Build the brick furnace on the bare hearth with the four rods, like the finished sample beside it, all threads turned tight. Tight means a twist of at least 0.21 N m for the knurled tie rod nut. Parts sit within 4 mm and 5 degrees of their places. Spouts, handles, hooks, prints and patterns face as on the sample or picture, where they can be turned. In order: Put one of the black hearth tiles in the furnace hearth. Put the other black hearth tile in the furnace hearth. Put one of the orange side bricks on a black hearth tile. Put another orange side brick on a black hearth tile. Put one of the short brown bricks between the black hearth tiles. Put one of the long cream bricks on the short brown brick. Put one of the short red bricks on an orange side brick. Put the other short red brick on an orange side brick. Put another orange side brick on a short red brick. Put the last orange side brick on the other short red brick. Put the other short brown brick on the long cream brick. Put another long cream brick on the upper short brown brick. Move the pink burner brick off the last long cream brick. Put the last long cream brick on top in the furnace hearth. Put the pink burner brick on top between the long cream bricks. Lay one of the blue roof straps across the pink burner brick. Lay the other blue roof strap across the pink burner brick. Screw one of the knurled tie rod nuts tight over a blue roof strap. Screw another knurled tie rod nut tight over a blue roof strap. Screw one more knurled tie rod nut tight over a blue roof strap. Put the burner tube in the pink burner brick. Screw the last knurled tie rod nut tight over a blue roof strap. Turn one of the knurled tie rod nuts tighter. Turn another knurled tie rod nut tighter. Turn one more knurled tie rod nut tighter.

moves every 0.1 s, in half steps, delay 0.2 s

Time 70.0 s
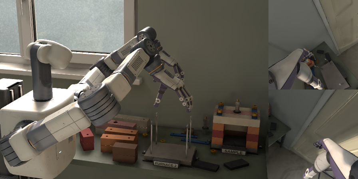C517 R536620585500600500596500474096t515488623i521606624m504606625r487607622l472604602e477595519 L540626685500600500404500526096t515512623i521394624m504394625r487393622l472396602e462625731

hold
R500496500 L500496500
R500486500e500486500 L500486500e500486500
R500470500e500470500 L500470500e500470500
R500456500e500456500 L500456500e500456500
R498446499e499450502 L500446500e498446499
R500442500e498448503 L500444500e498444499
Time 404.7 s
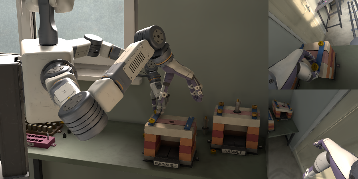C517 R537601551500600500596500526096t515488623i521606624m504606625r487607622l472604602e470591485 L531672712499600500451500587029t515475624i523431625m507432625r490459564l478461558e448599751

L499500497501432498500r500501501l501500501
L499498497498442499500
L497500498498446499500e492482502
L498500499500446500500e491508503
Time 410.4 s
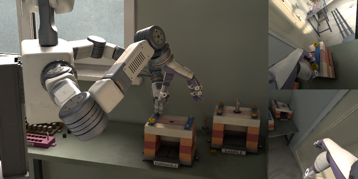C517 R537601551500600500596500526096t515488623i521606624m504606625r487607622l472604602e470592485 L530672712501600500491500600020t515471624i524436625m506437626r490457556l478458551e455601747

L498500499502612501500
L500498500502614501500
L500498500503614499500e557486439
L500498500503608499500
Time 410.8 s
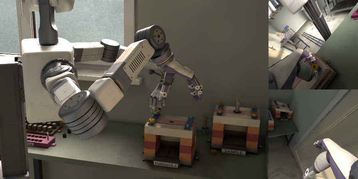C517 R537601551500600500596500526096t515488623i521606624m504606625r487607622l472604602e470591485 L530672712500600499564501577020t515471624i524437625m506437626r490457556l478458551e472602733

L500498500503584499500
L500498500503556499500
L500498500503528499500
hold
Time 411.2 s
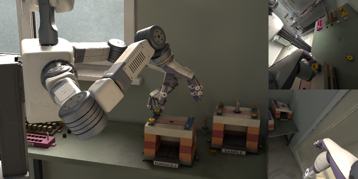C517 R537601551500600500596500526096t515488623i521606624m504606625r487607622l472604602e470591485 L530672712500600499598500518020t516471624i524436625m506437626r490457556l478458551e481600724

hold
hold
hold
hold
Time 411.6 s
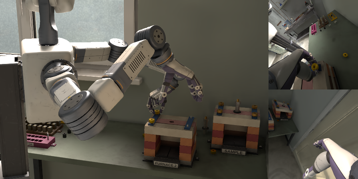C517 R537601551500600500596500526096t515488623i521606624m504606625r487607622l472604602e470591485 L530672712500600499600500506020t516471624i524436625m506437626r490457556l478458551e481600723

Lt498483495
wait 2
L500496500500498500500t499488497i499505499m500506498
L500496500500492500500t500497499i500502499m500502499
L500498500500474500500t501501500i500499500m500499500
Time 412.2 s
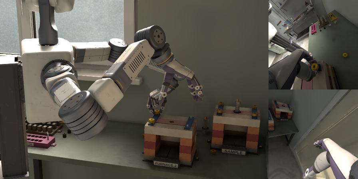C517 R537601551500600500596500526096t515488623i521606624m504606625r487607622l472604602e470591485 L530672712500600500600500506020t515471624i524436625m506437626r490457556l478458551e481600723

L498498499500454500500t501503500i500497500m500497500
L498498499500422500500t501504500i500496500m500497500e478506526
L499500502500398500500
L501502503500382500500e446508560
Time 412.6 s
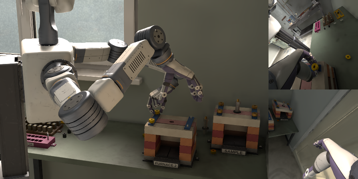C517 R537601551500600500596500526096t515488623i521606624m504606625r487607622l472604602e470591485 L530672712500600500598500517023t515473624i524435625m506435626r490457556l478458551e480601724

L499502502498380499500t500499500m500498499r500502504l500501502
L497500501498380499500r500501503l500502505e415494578
L497498501498380499500r500502507l500501504
L498498499500378500500t499500500r500501504
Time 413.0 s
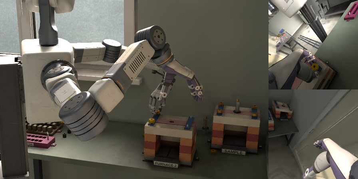C517 R537601551500600500596500526096t515488623i521606624m504606625r487607622l472604602e470591485 L531672712500600500556500583029t516476624i524432625m506432626r490457557l478459552e471602735

L498500499498378499500r500500504l501500502e399482563
L498500499499388497500r500500502
L500500500499394497500r500500502l500500502e432462534
L499500497499408497500r500500502l500500502
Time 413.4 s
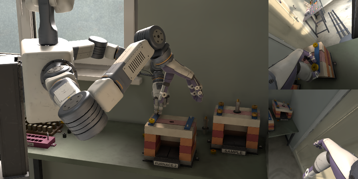C517 R537601551500600500596500526096t515488623i521606624m504606625r487607622l472604602e470591485 L530672712499600501477499597029t515475624i524432625m506431625r490459563l478460556e452600748

Re499498497 L499498497498428499500r500500502e476452508
L499500497498442499500r500501501
L500500500500446500500r500501501
L498502499500446500500l501501501e498478499
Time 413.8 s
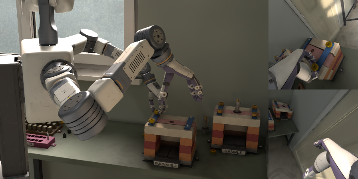C517 R537601551500600500596500526096t515488623i521606624m504606625r487607622l472604602e470591485 L530672712500600500424500565029t515475624i524432625m506431625r490459565l478460559e442592753

L498500499500446500500e493506503
L500500500500444500500e488532507
L502500501500442500500
L503500502500440500500
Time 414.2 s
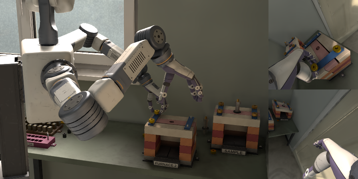C517 R537601551500600500596500526096t515488623i521606624m504606625r487607622l472604602e470591485 L530672712500600500406500534029t515475624i524432625m506431625r490460566l479461560e441587753

L502498501500424500500
L503498499501408498500
L503500499501394498500
L503500499501386498500e580520462
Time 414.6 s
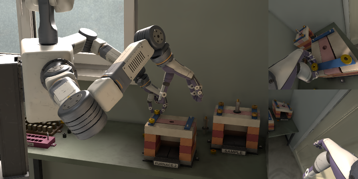C517 R537601551500600500596500526096t515488623i521606624m504606625r487607622l472604602e469590484 L530672712499600500400499490029t515475624i524432625m506431625r490460566l479461560e442593753

L500500500500380500500
L500500500500378500500
L500500500501380503500e584520441
L500502500501380503500
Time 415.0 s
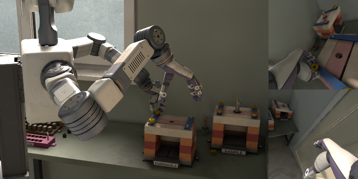C517 R537601551500600500596500526096t515488623i521606624m504606625r487607622l472604602e470591485 L530672712501600500435500424029t515475624i524432625m506431625r490460566l479461560e455598747

L499500497501380503500e571524436
L498502496501380503500e565504437
L499500497501398503500e554474447
L502500501500428500500e540464461
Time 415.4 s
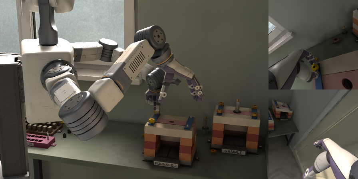C517 R537601551500600500596500526096t515488623i521606624m504606625r487607622l472604602e470591485 L530672712500600500512500401029t515475624i524432625m506431625r490460566l479461560e470603736

L502500501500458500500
hold
hold
hold
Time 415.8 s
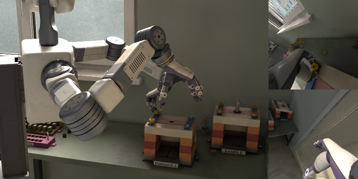C517 R537601551500600500596500526096t515488623i521606624m504606625r487607622l472604602e470591485 L531672712500600500561500421029t515475624i524432625m506431625r490460566l479461560e478598728

hold
hold
hold
hold
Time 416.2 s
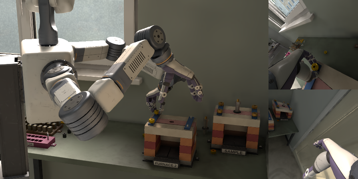C517 R537601551500600500596500526096t515488623i521606624m504606625r487607622l472604602e470591485 L531672712499600500563500422029t515475624i524432625m506431625r490460566l479461560e478599727

L500502500
Le501494498
hold
hold
hold
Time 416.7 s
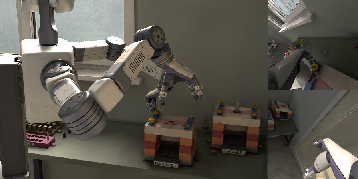C517 R537601551500600500596500526096t515488623i521606624m504606625r487607622l472604602e470591485 L531672712500600500562500422029t515475624i524432625m506431625r490460566l479461560e478598727

Lt500495500i500505500m500505500
hold
L500500500500502500500t500495500i500505500m500505500
L500500500500506500500t500499500i499501500m500501500
L500500500500520500500t501493498i499503499m500503499r500500499l500500499
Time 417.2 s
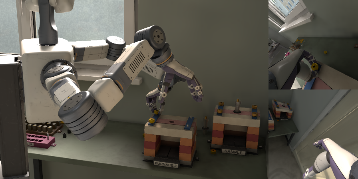C517 R537601551500600500596500526096t515488623i521606624m504606625r487607622l472604602e470591485 L531672712500600500562500422023t515472624i524434626m506434625r490460566l479461560e478598727

L500500500500536500500t501487496i499506498m500505498r500500497l500500498
L500500500500566500500t501483495i499509498m500508497l501500497
L499500502500592500500i499509497r500500497e466472537
L499500502500608500500i498509497m500508497r500500497l501499497
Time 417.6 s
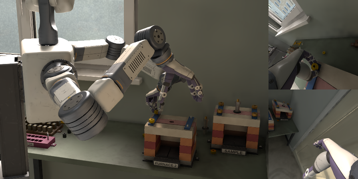C517 R537601551500600500596500526096t515488623i521606624m504606625r487607622l472604602e470591485 L531672712499600500552500414021t516471624i524435625m506435625r490460565l479461559e477597728

L500500500498612499500t501484495r500500497e449468548
L500500500498612499500r500500497l500500498
L500498500500612500500r500500497l500500498e428474555
L500500500500612500500
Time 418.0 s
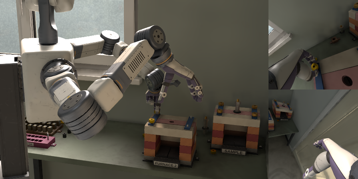C517 R537601551500600500596500526096t515488623i521606624m504606625r487607622l472604602e469590484 L530672712499600500496500400020t515471624i524436625m506436625r490460562l479461556e469592737

L500500500500612500500r500499497l500499498e420484548
L500500500498612499500e418496544
L500500500498610499500
L500500500498594499500t500483495i499508498r499499499l500499499
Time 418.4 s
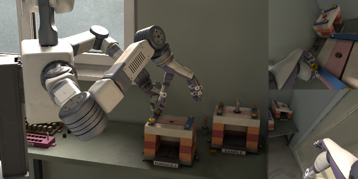C517 R537601551500600500596500526096t515488623i521606624m504606625r487607622l472604602e470591485 L530672712499600500421500439020t515471624i523436625m506436625r490460558l479460553e455588747

L501500498500582500500
L499500497500572500500
L501500498498562499500t500484495r500498499l500499499
L501500498498556499500e501488498
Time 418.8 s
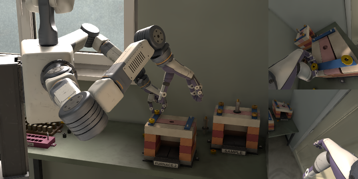C517 R537601551500600500596500526096t515488623i521606624m504606625r487607622l472604602e470591485 L530672712500600500400500495020t515471624i524436625m506436625r490459557l479459552e444586752

L501498498500550500500e494520506
L501500498500548500500e485548512
L500500500500550500500
L500500500500558500500
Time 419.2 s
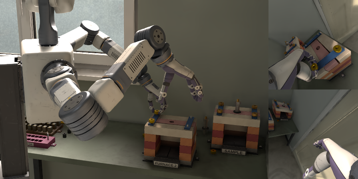C517 R537601551500600500596500526096t515488623i521606624m504606625r487607622l472604602e470591485 L530672712500600500407500536020t514471624i524436625m506436625r490457556l478458551e443584752

L501498498500568500500
L501500498500576500500
L501500498498588499500
L501500498500604500500
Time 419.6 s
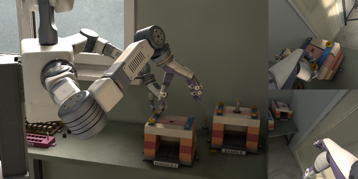C517 R537601551500600500596500526096t515488623i521606624m504606625r487607622l472604602e469591484 L530672712499600500430499572020t514471624i524436625m506436625r490457556l478458551e443594753

L501500498500612500500e587520452
L501500498500612500500
L501498498500614500500
L501498498502614501500e589508427
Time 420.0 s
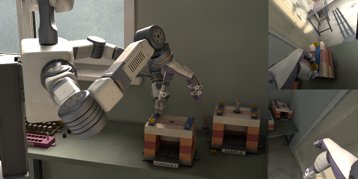C517 R537601551500600500596500526096t515488623i521606624m504606625r487607622l472604602e470591485 L530672712500600500489500599020t514471624i524436625m506436625r490457556l478458551e455601747

L499498497503614499500
L499498497503614499500e569492431
L499498497503612499500
L501498498504610501500e544484448
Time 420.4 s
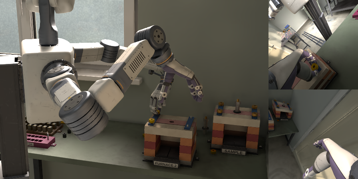C517 R537601551500600500596500526096t515488623i521606624m504606625r487607622l472604602e470591485 L530672712500600499554501584020t515471624i524436625m506436625r490457556l478458551e472603734

L500498500503586502500
L500498500503560502500
L500498500503532499500
hold
